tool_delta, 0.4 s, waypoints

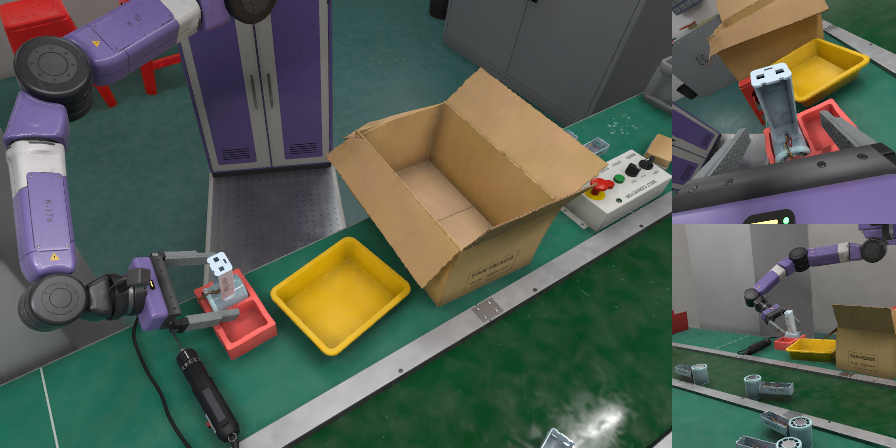R -204 717 483, 71 53 46, 44 18 -88, 108. Camera 802, 0 75 66, 100 0 0

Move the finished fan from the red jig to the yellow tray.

R493496496452493528500
